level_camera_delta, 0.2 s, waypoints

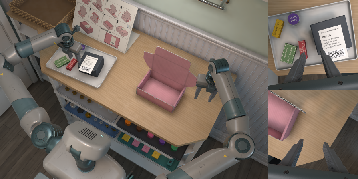R 376 1202 690, -3 100 -1, 98 2 -22, 60. L -312 1242 966, 4 99 16, 89 4 -45, 45. Base. Camera 2224, 2 85 52, 100 -2 0

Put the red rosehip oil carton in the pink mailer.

R499500500 L459511510501499500500 B500500500
